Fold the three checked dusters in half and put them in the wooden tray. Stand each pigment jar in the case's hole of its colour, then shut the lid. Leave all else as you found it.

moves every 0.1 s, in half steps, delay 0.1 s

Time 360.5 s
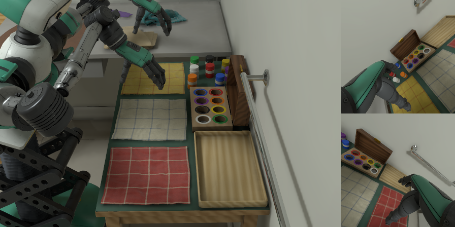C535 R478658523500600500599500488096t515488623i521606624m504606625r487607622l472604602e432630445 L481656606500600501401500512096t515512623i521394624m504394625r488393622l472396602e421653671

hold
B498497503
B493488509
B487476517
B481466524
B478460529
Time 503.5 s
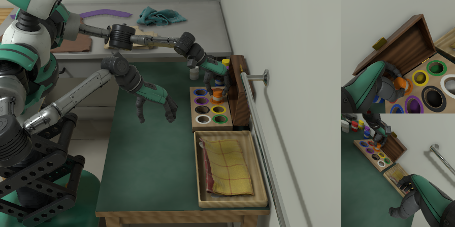C535 R488680510500600500596500527063t515508624i521586625m504586625r487587622l473589609e404651445 L542705582509600500400509499029t515477624i523433625m506432625r490457556l478458551e450676636

L500510500
L500506500
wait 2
Lt500488498i500505499m500506498
L498502501t500497500i500501500m500501500
Lt500501500i500499500m500499500
L501502502t500501500i500498500m500499500
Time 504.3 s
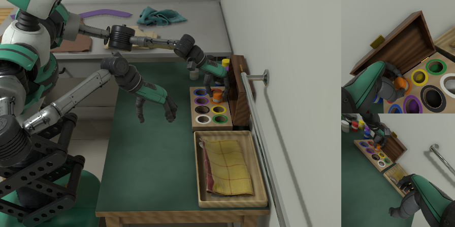C535 R487680510500600500596500527063t515508624i521586625m504586625r487587622l473589609e405651445 L542706582509600500400509499030t515477625i524433626m506432626r490457556l478458551e450677636

Lt500502500i500498500m500498500
L500500500t500502500i500497500m500497500
Lt500504500i500495500m500495500r500501502l500501501
Lr500503503l501502503
Lt500501500r500502506l501502505
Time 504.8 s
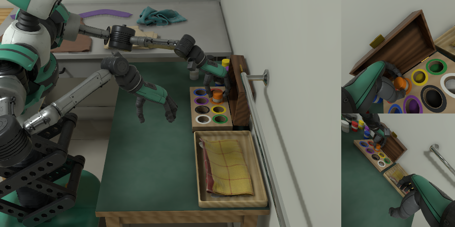C535 R488680510500600500596500527063t515508624i521586625m504586625r487587622l473589609e405651445 L542706582509600500400509499039t515481625i524428625m506427626r490458557l478459552e450677636

Li500498500m500498500r500501504l500501503
Lt500502500i500496500m500497500l500500502
Lt500502500r500499504l500500502
hold
hold
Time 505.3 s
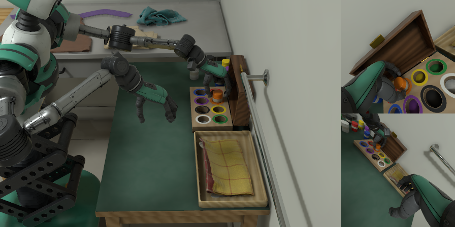C535 R488680510500600500596500527063t515508624i521586625m504586625r487587622l473589609e405651445 L542706582509600500400509499045t515483625i524423626m506423626r490459563l478461556e450677636

Lr500500502l500500502
Lr500501501
hold
L498498501l501500501
L498494501
L500488500m500499500
L500478500
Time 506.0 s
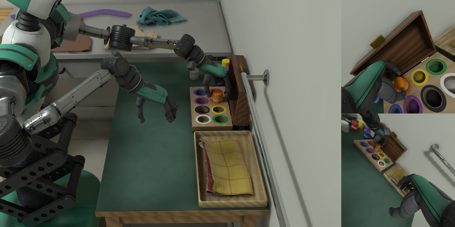C535 R488680510500600500596500527063t515508624i521586625m504586625r487587622l473589609e405651445 L542705582509600500400509499046t515484625i524422626m506423626r490460566l479461559e450676636

L500474500
L500482500
Le502490503
L498500501
hold
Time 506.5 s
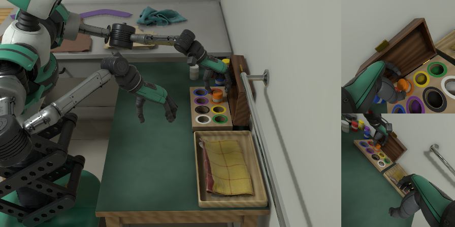C535 R487680510500600500596500527063t515508624i521586625m504586625r487587622l473589609e404651445 L542702582509600500400509499046t515484625i524422626m506422626r490460566l479461559e451674637

hold
L496494500
L492488502t500501500i500499500
L486480504
L480476505t500502500m500499500
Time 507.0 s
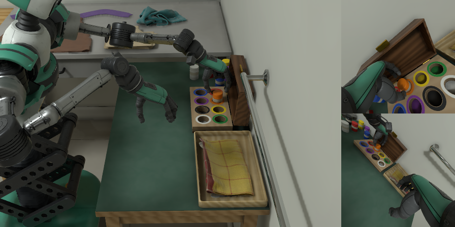C535 R488680510500600500596500527063t515508624i521586625m504586625r487587622l473589609e404651445 L541700582509600500400509499047t515484625i524422626m506422626r490460566l479461559e451674638

L472474516500502500500i500499500
L469478530500506500500i500499500m500498500
L468480549500512500500
L469484562499516503500t500501500i500498500
L471488570501518502500i500499500
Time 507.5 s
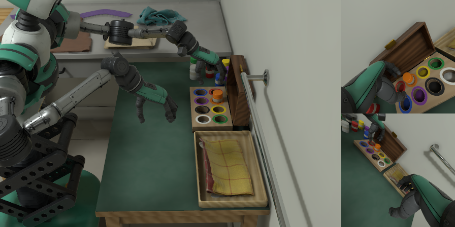C535 R488680510500600500596500527063t515508624i521586625m504586625r487587622l473589609e404651445 L533694590509600500401509504050t515486625i524421625m506420626r490460566l479461559e447675650

L474494571500518500500i500499500
L479498570500518500500
L481500571499518503500
L484500572499520503500e463496559
L485500574500520500500e462492557
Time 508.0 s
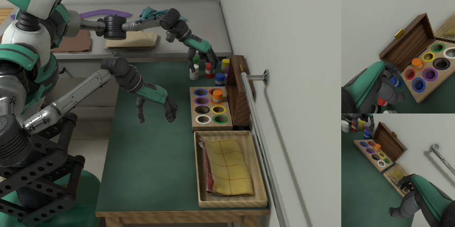C535 R487680510500600500596500527063t515508624i521586625m504586625r487587622l473589609e404651445 L527693608508600498403509521051t515486625i524420625m506420626r490460566l479461559e437677666

L486500575500520500500
L487500577498520501500
L489500576498520501500
L490500575500520500500
L492502574500520500500
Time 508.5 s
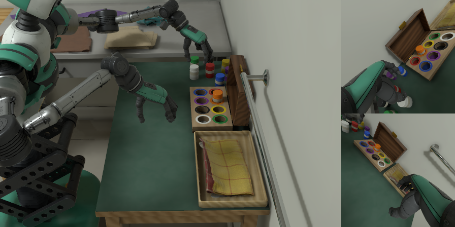C535 R487680510500600500596500527063t515508624i521586625m504586625r487587622l473589609e404651445 L523693628508600496408509539051t515486625i524420625m506420626r490460566l479461559e427675678

L496502572500520500500
L498502568500518500500
L498502564500516500500
L500510556501514502500
L500516548501512502500
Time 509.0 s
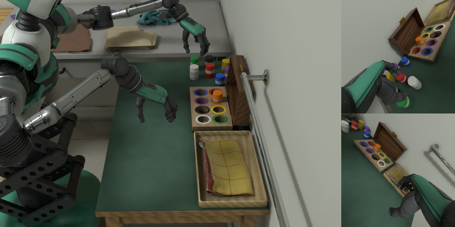C535 R487680510500600500596500527063t515508624i521586625m504586625r487587622l473589609e404651445 L522694645508600495416509553051t515486625i524420625m506420626r490460566l479461559e423674682

L502524538500510500500
L502528531500508500500
L500522521500506500500
L500514512500504500500
L500506504
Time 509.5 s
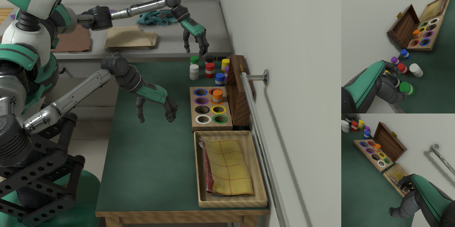C535 R488680510500600500596500527063t515508624i521586625m504586625r487587622l473589609e404651445 L522700654507600494420509560051t515486625i524420625m506420626r490460566l479461559e422675682

hold
hold
hold
L500504500i500501500
L498510501
L498518501
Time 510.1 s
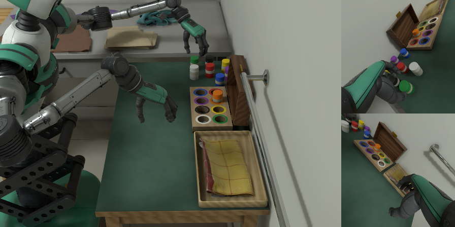C535 R487680510500600500596500527063t515508624i521586625m504586625r487587622l473589609e404651445 L522701654507600495421509560051t515486625i524420625m506420626r490460566l479461559e422676682

L499522503t500499500m500501500
L501524502
L501522502
L500518500
L498514501
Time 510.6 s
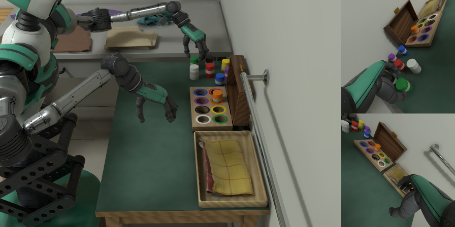C535 R488680510500600500596500527063t515508624i521586625m504586625r487587622l473589609e405651445 L523706654507600495421509560050t515486625i524421625m506421626r490460566l479461559e421678682

L498508501
hold
hold
Lt500497500i500503500m500504500
Lt500495500i500505500m500506500
Li500505500
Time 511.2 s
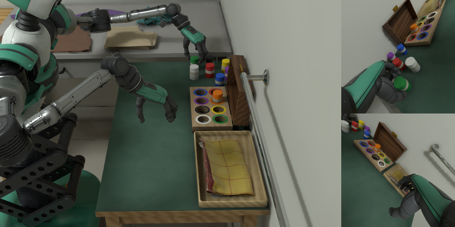C535 R487680510500600500596500527063t515508624i521586625m504586625r487587622l473589609e404651445 L522708655507600495421509560045t515483625i524423626m506424626r490460566l479461559e421678682

Lt500495500i500505500m500506500
Lt500495500i500505500m500506500
Li500505500m500506500
Lt500495500i500506500m500506500
Lt500498500i500506500m500501500
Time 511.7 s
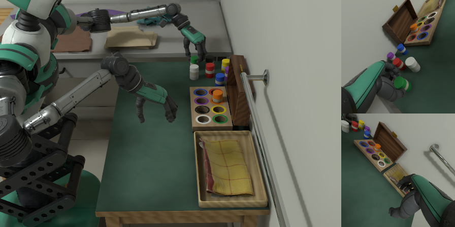C535 R488680510500600500596500527063t515508624i521586625m504586625r487587622l473589609e404651445 L522708655507600495421509560032t515478625i524431626m506432626r490460566l479461559e421678682

Lt500500499i500506500
Lt500492498i499503499m500505498
Lt501485497i499505498m500508497r500500497l500500498
Lt501487498i499502499m500506498
Lt501486497i499504499m500506498r500500497l501500497
